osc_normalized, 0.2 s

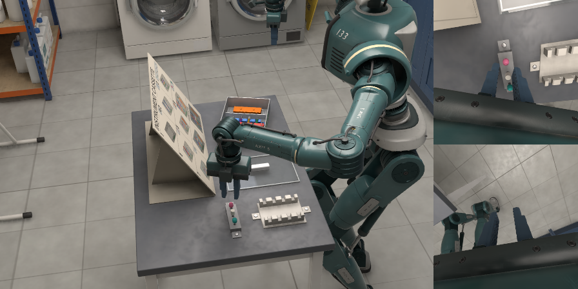R 292 -387 952, -1 0 -100, -14 -99 0, 26. L 445 392 892, 0 0 -100, -98 21 0, 23. Base. Camera 385 1587 1968, 6 -79 -60, -100 -3 -5

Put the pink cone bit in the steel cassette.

[0.000, 0.000, 0.000, 0.000, 0.000, 0.000, 0.52, 0.006, -0.007, -0.074, 0.000, 0.000, 0.000, 0.57, 0.000, 0.000, 0.000]
